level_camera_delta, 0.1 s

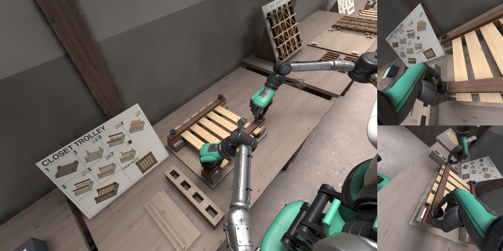R 275 623 607, 0 100 1, -78 1 -62, 22, tips 15 21 124, 15 73 126, 6 43 74, -10 40 66, -21 40 59. L 27 624 375, 2 100 1, 92 -1 -38, 21, tips 15 -22 125, 15 -72 125, 7 -43 74, -10 -40 65, -21 -39 59. Base. Camera 758, -7 73 68, 99 10 0

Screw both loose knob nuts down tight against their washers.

R500500500500445500493t500505500i500493500m500500500r500500500l500499501 L500500500498445501493t500494500i500505500m500500500r500500501l500500501 B500500500
